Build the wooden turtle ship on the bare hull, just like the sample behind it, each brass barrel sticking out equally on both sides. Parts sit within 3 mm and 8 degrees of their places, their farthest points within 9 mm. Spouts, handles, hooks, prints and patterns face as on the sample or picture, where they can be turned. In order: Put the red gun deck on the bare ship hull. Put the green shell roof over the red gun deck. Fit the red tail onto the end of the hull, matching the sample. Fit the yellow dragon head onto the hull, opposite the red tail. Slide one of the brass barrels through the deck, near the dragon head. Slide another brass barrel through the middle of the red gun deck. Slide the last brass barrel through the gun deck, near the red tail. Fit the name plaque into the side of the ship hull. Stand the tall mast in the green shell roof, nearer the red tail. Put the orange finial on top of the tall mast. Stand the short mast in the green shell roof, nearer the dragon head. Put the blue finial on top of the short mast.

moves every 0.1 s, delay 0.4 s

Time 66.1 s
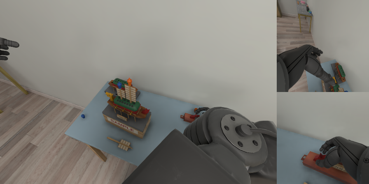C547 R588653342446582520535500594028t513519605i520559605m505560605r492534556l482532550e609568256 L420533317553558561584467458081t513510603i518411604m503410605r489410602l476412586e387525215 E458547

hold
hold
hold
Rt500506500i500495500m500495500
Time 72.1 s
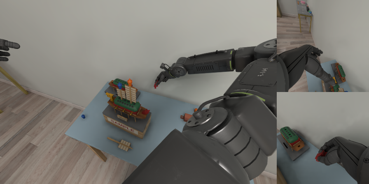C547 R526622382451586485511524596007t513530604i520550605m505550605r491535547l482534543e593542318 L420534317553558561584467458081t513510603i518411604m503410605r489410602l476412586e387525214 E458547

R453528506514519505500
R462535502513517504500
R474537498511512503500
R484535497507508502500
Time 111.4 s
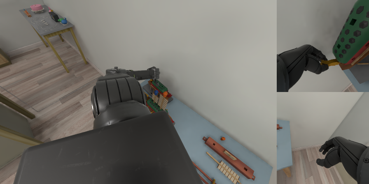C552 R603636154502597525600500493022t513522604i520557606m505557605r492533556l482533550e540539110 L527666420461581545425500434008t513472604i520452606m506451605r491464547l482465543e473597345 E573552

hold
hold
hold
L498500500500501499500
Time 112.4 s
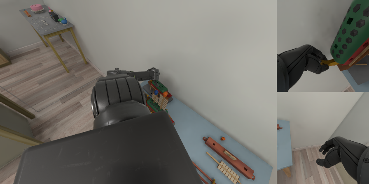C552 R603636154502597525600500493022t513522604i520557606m505557605r492533556l482533550e540539110 L527668421462581544424501435008t514472604i520452606m506451605r491464547l482465543e474598344 E573552

L498500500499501499500
L499500500499501499500
L499501500499501499500
hold
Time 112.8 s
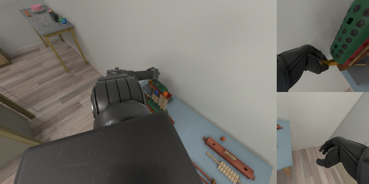C552 R603636154502597525600500493022t513522604i520557606m505557605r492533556l482533550e540539110 L527668421463582543424500435008t514472604i520452606m506451605r491464547l482465543e474597344 E573552

hold
hold
L499500499
hold
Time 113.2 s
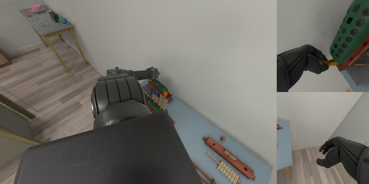C552 R603636154502597525600500493022t513522604i520557606m505557605r492533556l482533550e540539110 L527668421465583543423500436008t514472604i520452606m506451605r491464547l482465543e474597345 E573552

hold
L499500499t501487496i498509497
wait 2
L499500500
L499501500
hold
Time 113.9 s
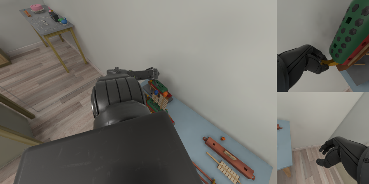C552 R603636154502597525600500493022t513522604i520557606m505557605r492533556l482533550e540539110 L527669421465583543423500436008t513472604i520452606m506451605r491464547l482465543e474597344 E573552

hold
hold
hold
hold
L498501499
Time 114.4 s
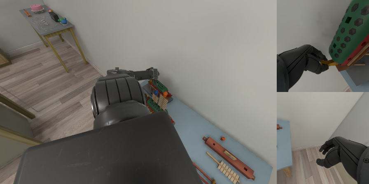C552 R603636154502597525600500493022t513522604i520557606m505557605r492533556l482533550e540540110 L527669421465583543423500436008t513472604i520452606m505451605r491464547l482465543e474597344 E573552

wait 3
Lt504476490i497514494m499509496r500500501l500500501
Lt506463479i495521489m499516491
L499500500t508457471i495525486m498520488
Lr500500499
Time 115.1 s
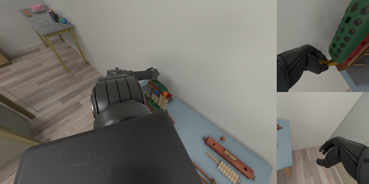C552 R603636154502597526600500493022t513522604i520557606m505557605r492533556l482533550e540540110 L527669421465583543423500436008t513472604i520452606m505451605r491464547l482465543e474597344 E573552

Lm500520488l501500499
L499500499501499501500m498519489
L499503499
L499505499
L499508499
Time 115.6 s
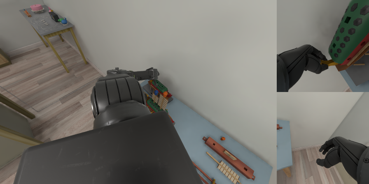C552 R603636154502597526600500493022t513522604i520557606m505557605r492533556l482533550e540539110 L527669421465583543423500436006t513471604i520453606m505452604r491464548l481465544e474597344 E573552

L499510499
L499511499
L498512500
L498511500
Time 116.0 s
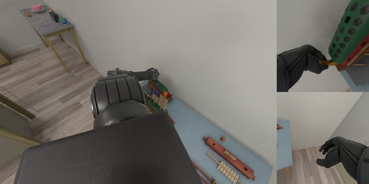C552 R603636154502597526600500493022t513522604i520557606m505557605r492533556l482533550e540540110 L527669421464583543423500436006t513470604i519452606m506452604r491464547l482465543e474598344 E573552

L498510500
L498509499
hold
hold
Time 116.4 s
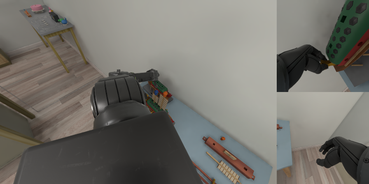C552 R603636154502597526600500493022t513522604i520557606m505557605r492533556l482533550e540540111 L527672421464583543424500436006t513470604i519452606m506452604r491464547l482465543e476600344 E573552

hold
L498506500
L498504500
L498503500
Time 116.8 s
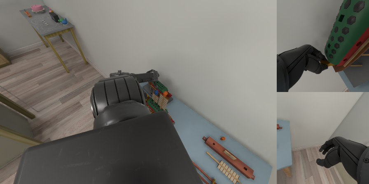C552 R603636155502597526600500493022t513522604i520557606m505557605r492533556l482533550e540540111 L527673422464582544424501436005t512470604i519452606m506452604r491464547l482465543e477600344 E573552

L498502500
L498502500
L498502500
hold
hold
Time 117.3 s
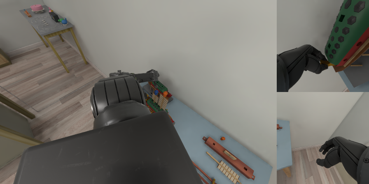C552 R603636154502597526600500493022t513522604i520557606m505557605r492533556l482533550e540540111 L527672421464582544424501436006t512470604i519452606m506452604r491464547l482465543e477600343 E573552

E493500
E471500
E439500
E404500
E377500
E361500
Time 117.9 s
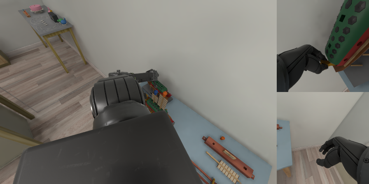C552 R604636156502597526600500495022t513522604i520557606m505557605r492533556l482533550e542539111 L524672421463583543424500435006t512470604i519452606m506452605r491464547l482465543e475600343 E573552

E359500
E371500
E397500
E432500
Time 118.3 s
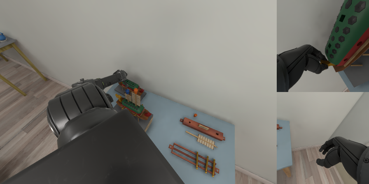C552 R626636203492597524594500534022t513522604i520557606m505557605r492533556l482533550e586539137 L448672416450583525456500410006t512470604i519452606m506452605r491464547l482465543e433600325 E550552

hold
hold
hold
hold
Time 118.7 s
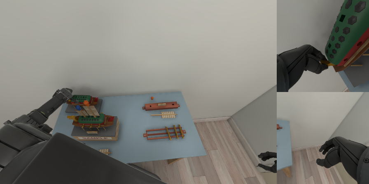C552 R623636271481597517564500577022t513522604i520557606m505557605r492533556l482533550e622539194 L362672366444583496507500400006t512470604i519452606m506452605r491464547l482465543e395600279 E519552

hold
hold
Lt509460475i496523488m498518490
Lt504480492i498511496m499508496
Lt500501500i499500500m501500500
